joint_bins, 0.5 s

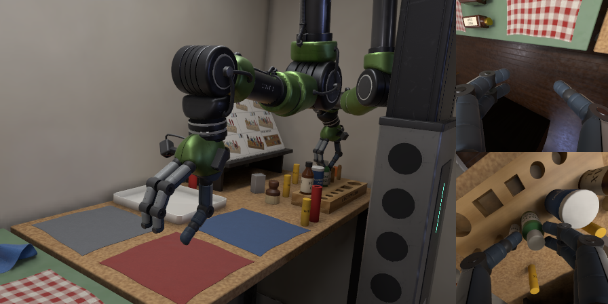R joints 41 -16 102 -33 -80 -100, 264 -437 927, 3 11 -99, 45 89 11, 28, tips 0 -23 145, 12 22 146, -12 23 146. L joints 88 -16 115 0 -107 0, 93 552 1002, 2 52 -86, -3 -86 -52, 60, tips 0 39 145, 12 -38 146, -12 -38 146. Torso joints 845. Base. Camera -294 959 1226, 58 -80 -19, -80 -60 6

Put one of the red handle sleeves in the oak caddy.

129 127 139 129 120 122 64 128 127 128 128 128 128 128 128 128 128 128 128 128 128 128 123 128 128 128 128 128 128 128 128 128 128 128 128 128
